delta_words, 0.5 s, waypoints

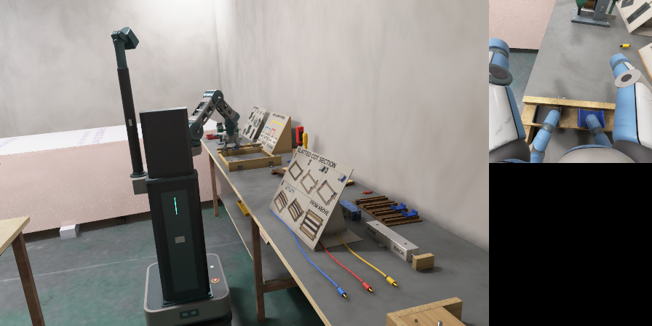R -153 506 2540, -16 63 76, 86 47 -21, 153, tips 0 -118 142, 93 0 158, 0 53 157, -40 0 157. Base. Camera 597, -2 25 97, 100 7 0

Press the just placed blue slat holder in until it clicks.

R left 3 up 23 away 1 tipnear 1 tipleft 1 open 7t500500501i500500500m500519500r498500501 B500500501
